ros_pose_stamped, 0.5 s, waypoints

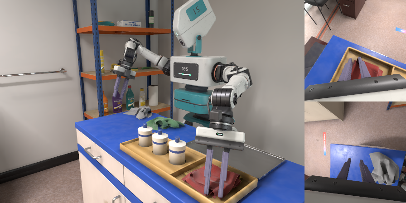R 490 -210 126, 34 -2 -94, -94 6 -34, 35. L 665 617 23, 40 22 -89, 53 -85 3, 25. Base. Camera 1114 934 404, -59 -77 -24, -79 61 -1
right_pose: {position: {x: 0.4905, y: -0.2096, z: 0.1258}, orientation: {x: -0.674, y: 0.718, z: -0.128, w: 0.120}}
right_gripper: {position: 0.0351}
left_pose: {position: {x: 0.6654, y: 0.6174, z: 0.0230}, orientation: {x: -0.933, y: -0.273, z: -0.229, w: 0.052}}
left_gripper: {position: 0.0249}
base: {forward: 0.0000, left: 0.0000, turn_left: 0.000}

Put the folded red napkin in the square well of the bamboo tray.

right_pose: {position: {x: 0.4906, y: -0.2093, z: 0.1260}, orientation: {x: -0.674, y: 0.718, z: -0.128, w: 0.119}}
left_pose: {position: {x: 0.6655, y: 0.6172, z: 0.0261}, orientation: {x: -0.933, y: -0.273, z: -0.228, w: 0.053}}
left_gripper: {position: 0.0189}
base: {forward: 0.0001, left: 0.0000, turn_left: 0.000}
